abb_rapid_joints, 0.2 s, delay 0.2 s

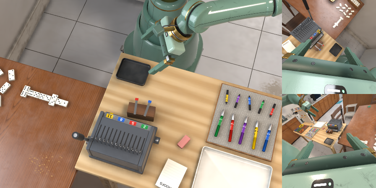R joints 27 31 -6 136 -122 91 -38, 380 -96 383, 27 90 -33, 95 -31 -9, 110. L joints 44 102 -38 127 -95 55 -13, 412 372 342, 55 -31 -78, -46 -89 3, 110. Torso joints 406. Camera 785 836 1361, -24 -34 -91, -79 62 -2
T_ROB_R: MoveAbsJ [27.1,30.9,-5.8,135.8,-121.8,91.4,-38.0], vmax, fine, tool0;
T_ROB_R: g_MoveTo 110.0;
T_ROB_L: MoveAbsJ [43.9,102.2,-38.0,127.1,-95.4,55.3,-12.7], vmax, fine, tool0;
T_ROB_L: g_MoveTo 110.0;
Set_torso [406.3];

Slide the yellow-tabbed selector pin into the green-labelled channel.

T_ROB_R: MoveAbsJ [26.6,30.8,-5.8,135.7,-121.8,91.2,-38.5], vmax, fine, tool0;
T_ROB_L: MoveAbsJ [37.7,102.2,-51.3,125.6,-85.6,19.5,-10.5], vmax, fine, tool0;
Set_torso [408.5];
